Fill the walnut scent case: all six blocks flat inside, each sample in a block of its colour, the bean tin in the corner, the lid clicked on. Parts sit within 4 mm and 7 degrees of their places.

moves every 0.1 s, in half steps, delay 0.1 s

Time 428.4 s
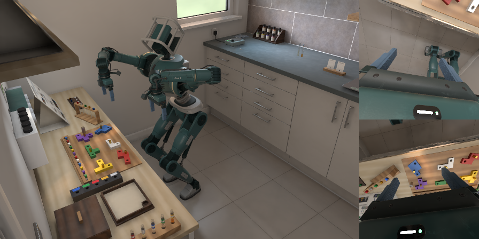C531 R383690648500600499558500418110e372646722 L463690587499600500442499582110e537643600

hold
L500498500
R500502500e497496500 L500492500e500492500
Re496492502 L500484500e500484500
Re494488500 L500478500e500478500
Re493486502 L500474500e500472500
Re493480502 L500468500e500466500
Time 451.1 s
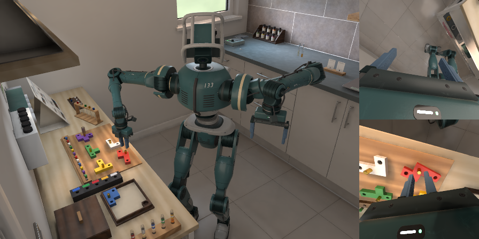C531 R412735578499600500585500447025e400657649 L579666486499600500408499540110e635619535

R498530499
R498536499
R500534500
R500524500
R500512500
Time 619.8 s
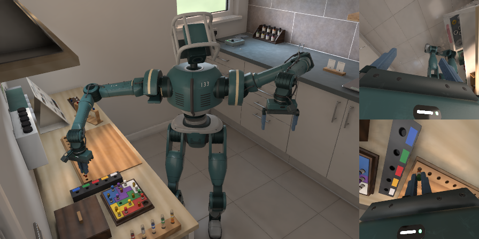C531 R371733526499600499405500532011e378659599 L595666504499600499401499514110e636618567

R570478441e504516450
R584492430
R591496423
R592500421
R591502423
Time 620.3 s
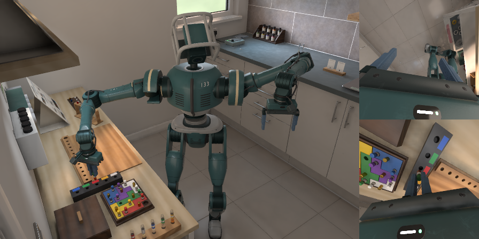C531 R387727512499600500405500532011e379664584 L595666504499600499401499514110e636618567

R591502423
R591502423
R584508430
R574516440
R550532458
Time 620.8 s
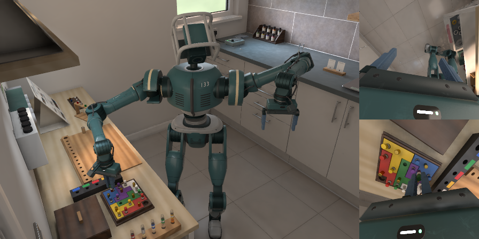C531 R414727489500600500405500532011e390671561 L595666504499600499401499514110e636618567

R528542477
R511536491
R503522497
hold
hold
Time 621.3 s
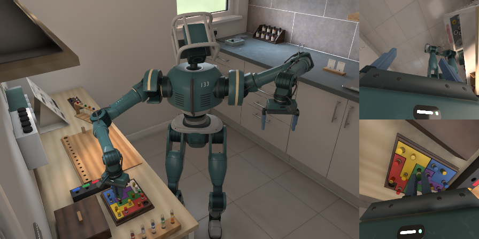C531 R422735483500600500405500532011e396676554 L595666504499600499401499514110e636618567

R500500500
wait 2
R499502502
R499504502
R500506500
R500508500
R500508500
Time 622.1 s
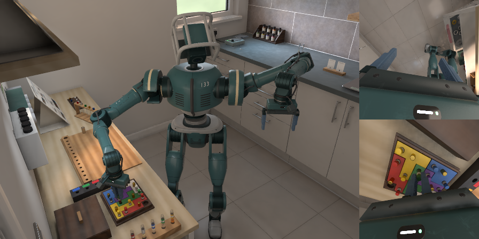C531 R422737483500600500405500532011e396676554 L595666504499600499401499514110e636618567

R500508500
R500510500
R500512500
R500512500
R500510500
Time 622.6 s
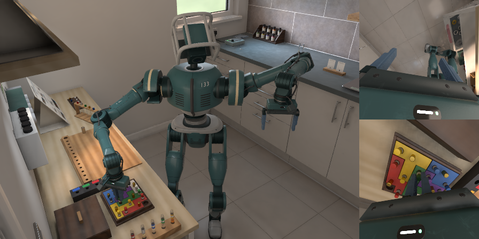C531 R422739483500600500405500532011e396677554 L595666504499600499401499514110e636618567

R500508500
R500506500
R500504500
hold
hold
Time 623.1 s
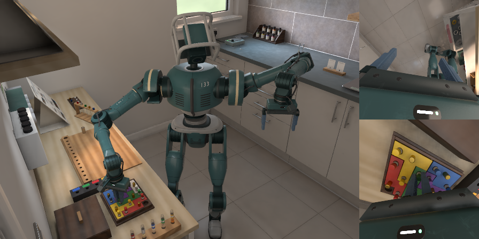C531 R422741483500600500405500532011e396678554 L595666504499600499401499514110e636618567

hold
R500500500498500499510
R500500500498500499509
R500500500500500500500
hold
hold
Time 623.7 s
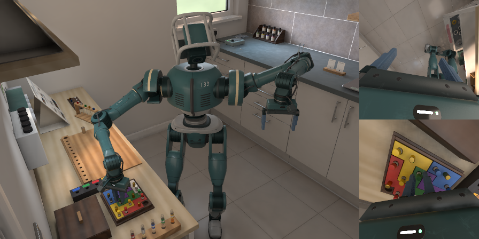C531 R422741483500600499405500532020e396678554 L595666504499600499401499514110e636618567

hold
R500492500
R500482500
R497470503
R495464509
R484474528
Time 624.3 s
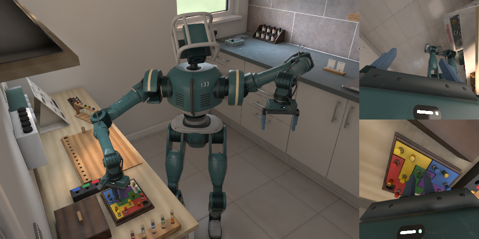C531 R421738483500600499405500532020e395676555 L595666504499600499401499514110e636618567

R474488551e465482544
R457496580
R446498599500500500515
R441500608
R440500609
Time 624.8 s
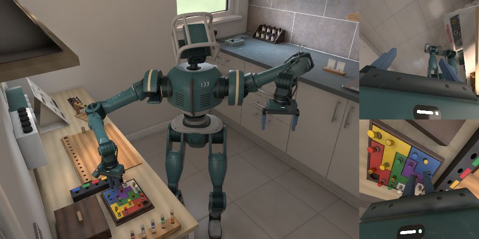C531 R412734500500600499405500532025e385671570 L595666504499600499401499514110e636618567

R438500611
R441500610
R440500609
R438500611
R438498611501500498500
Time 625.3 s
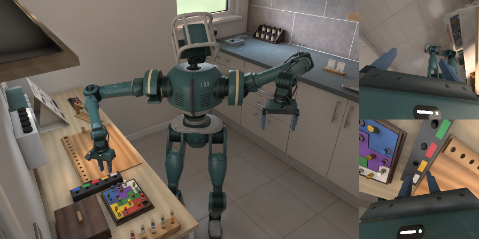C531 R398734526499600498405500532035e378659600 L595666504499600499401499514110e636618567

R441498610
R441500610e526436583
R440500609e531442577
R440498609e535448570
R440500609
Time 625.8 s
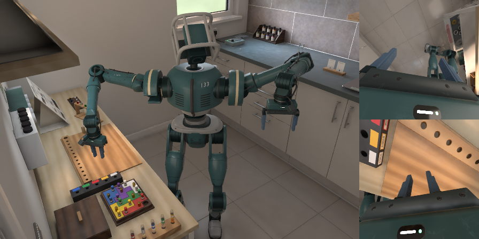C531 R381734556500600499405500532035e383641624 L595666504499600499401499514110e636618567

R440500609
R438500611
R438498611e534480546
R440500609e531492543
R440500609e528500541
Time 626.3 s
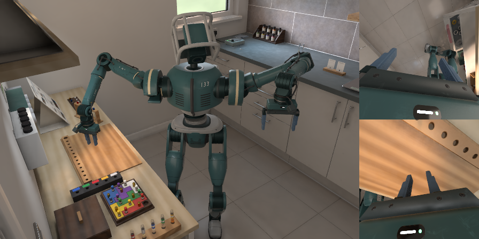C531 R365734586500600499405500532035e393630639 L595666504499600499401499514110e636618567

R438500611e524510537
R438500611
R440500609
R440498609
R441500608
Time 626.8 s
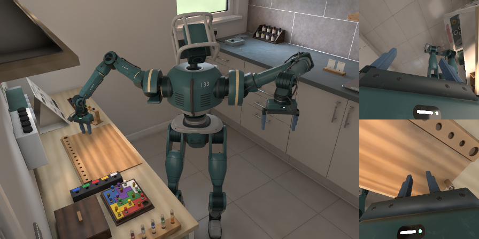C531 R348734615500600499405500532035e399633648 L595666504499600499401499514110e636618567

R446500596
R456500578e498538509
R471504552
R485506527
R495504509
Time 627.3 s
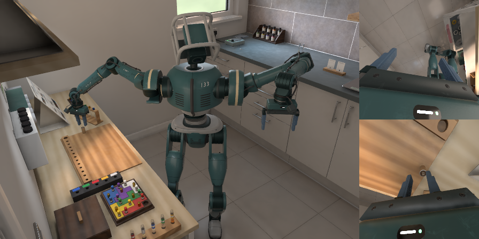C531 R335734640500600499405500532035e399642651 L595666504499600499401499514110e636618567

R499502502
hold
hold
R498504499
R497508500
R496518502
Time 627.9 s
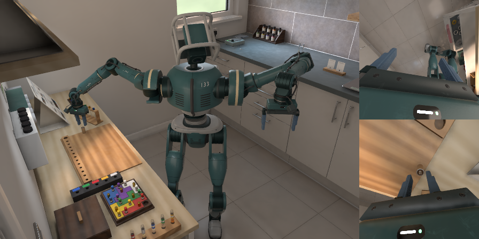C531 R333735643500600499405500531035e399643651 L595666504499600499401499514110e636618567

R496526502
R497532500
R498532499
R500522500
R500512500
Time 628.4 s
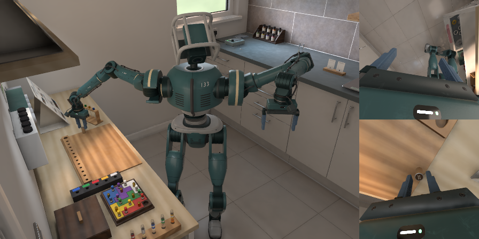C531 R332742643500600499405500531035e397647650 L595666504499600499401499514110e636618567

hold
hold
R500500500500500500482
hold
hold
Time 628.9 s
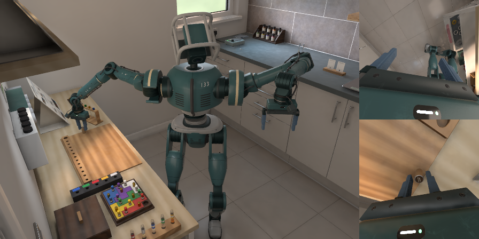C531 R332744643500600499405500531030e396648649 L595666504499600499401499514110e636618567

hold
R502500501500500500494
hold
R500500500
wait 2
R500494500
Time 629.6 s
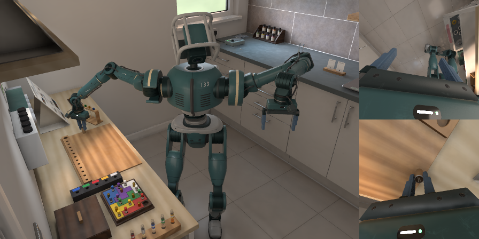C531 R332744643500600499405500531020e396648649 L595666504499600499401499514110e636618567

R500484500
R500464500
R503446497
R513436482
R526440464
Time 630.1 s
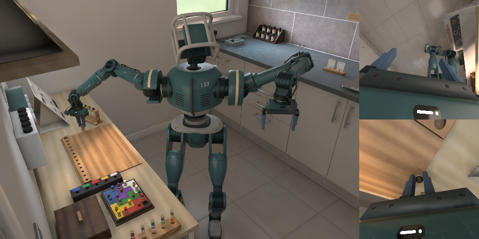C531 R333736642499600499405500531020e398643650 L595666504499600499401499514110e636618567

R544458440e523450510
R561478418
R570492404
R572498399
R574500397e497470482
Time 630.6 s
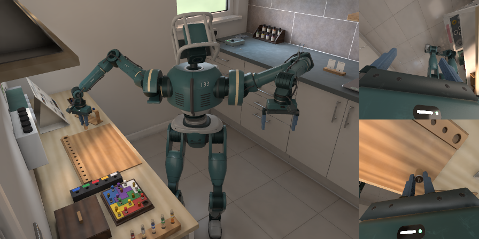C531 R345727625499600500405499531020e403629651 L595666504499600499401499514110e636618567

R575500398
R575500398
R575500398
R575500398e475496465
R575500398e469508462
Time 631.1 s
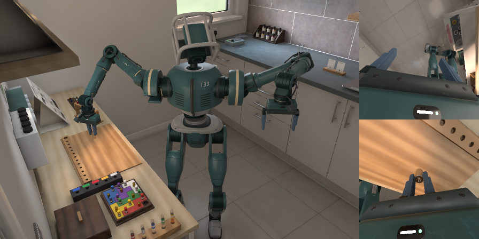C531 R366727597499600500405500531020e400622643 L595666504499600499401499514110e636618567

R575502398e463516457
R574502400e458526453
R574502397e454540449
R574500397e451554441
R574500400e451568434
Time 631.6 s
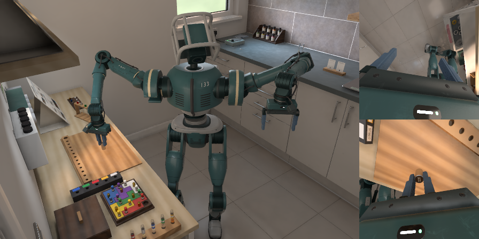C531 R384727573500600499405500531020e390628632 L595666504499600499401499514110e636618567

R575500398
R572502399
R572502399500500500500
R574502397
R576500397
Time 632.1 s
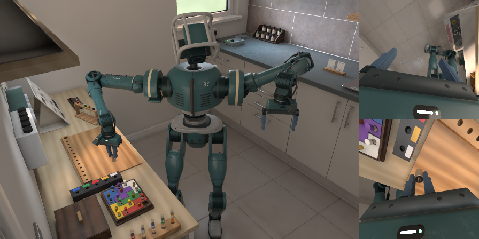C531 R404727545500600499405500532020e378650610 L595666504499600499401499514110e636618567

R575500398
R575500398
R575502398
R576502397e551550380
R575502398
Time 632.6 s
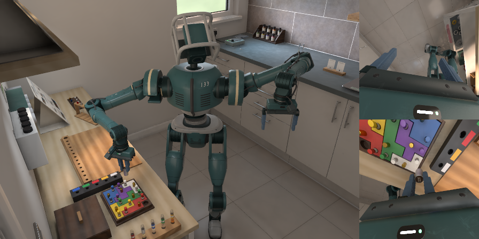C531 R426727515500600500405500532020e383675578 L595666504499600499401499514110e636618567

R575500398
R573506401
R567516407
R552532428497498500500
R535544451
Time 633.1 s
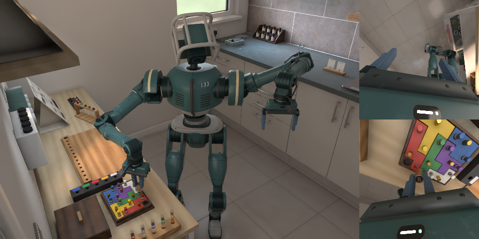C531 R446728489500600500405500532020e402682550 L595666504499600499401499514110e636618567

R517538475
R505526491
R500512500
hold
R499502502
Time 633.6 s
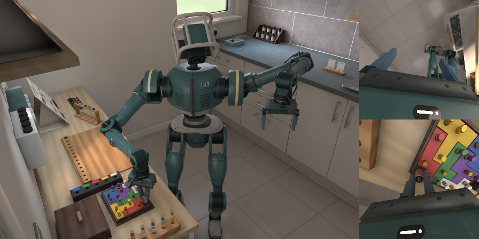C531 R451736482500600499405500531020e408685545 L595666504499600499401499514110e636618567

hold
hold
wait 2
R500504500
R500506500
R500508500
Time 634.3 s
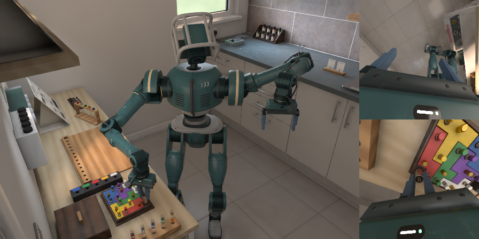C531 R450736482500600499405500531020e408685545 L595666504499600499401499514110e636618567

R500508500
R500508500
R500508500
R500510500
R500512500
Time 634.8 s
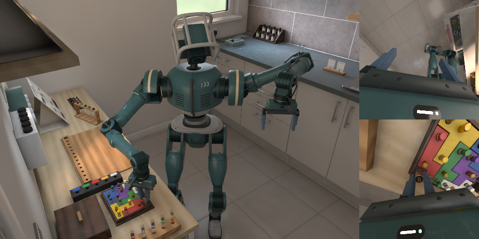C531 R450738482500600499405500531020e408686545 L595666504499600499401499514110e636618567

R500516500
R500512500
R500508500
R500504500
R500502500
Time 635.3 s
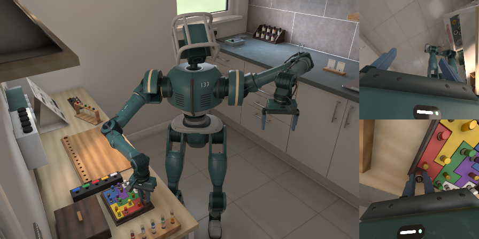C531 R450741482500600499405500531020e409687546 L595666504499600499401499514110e636618567

hold
hold
R500502500500500500510
R500502500500500500508
hold
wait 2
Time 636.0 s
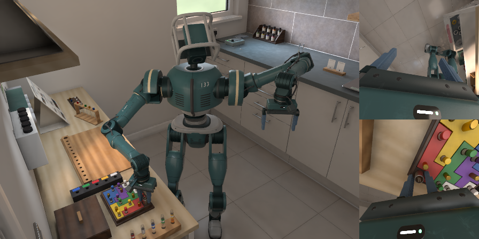C531 R450742482500600499405500531028e409687546 L595666504499600499401499514110e636618567

hold
R500492500
R498482499
R492462503
R479446509500498500507
R452444519500490500500
R421456530500484500500
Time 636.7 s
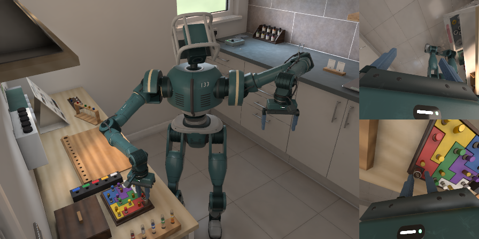C531 R449736483500600499405500531028e406684546 L595666504499600499401499514110e636618567

R398476541500480500500
R383490546501478498500
R377498550503476500500
R379500548502476501500
R381500548500476500500
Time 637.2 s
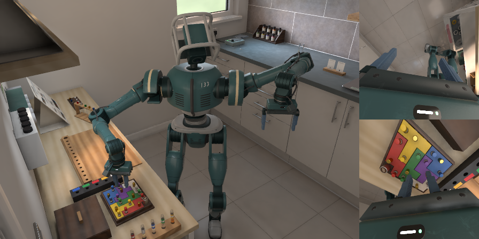C531 R421728494500600499401500512035e390677563 L595666504499600499401499514110e636619567

R381500548500476500500
R390500545500478500500
R408500536500482500500
R438500523500488500500
R468500512
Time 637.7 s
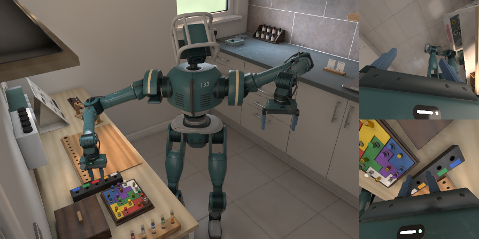C531 R394728505500600499400500493035e381670581 L595666504499600499401499514110e636619567

R489500504502498501500
hold
R500500500
hold
B501501501
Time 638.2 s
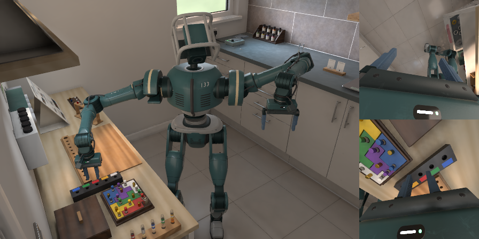C531 R387728507500600499401500489035e381669583 L595666504499600499401499514110e636618567

B507505511
B518513527
B530522544
B537528554
B537528555
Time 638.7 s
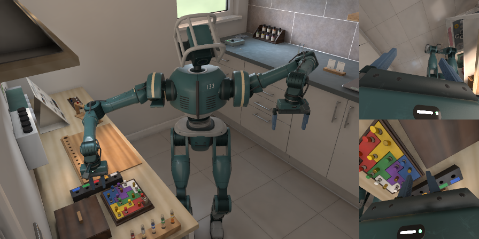C531 R402728486500600499402500480035e386669566 L609666503499600499400499504110e642618569

B530523546
B519514530
hold
hold
hold
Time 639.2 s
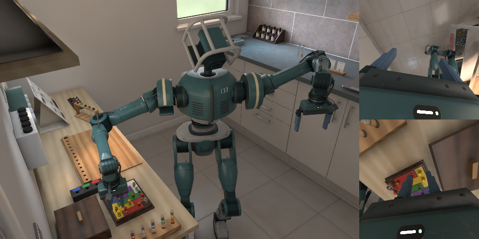C531 R424728461500600500405500468035e402669533 L627666502499600499400499493110e654619573

hold
hold
hold
hold
R493500499
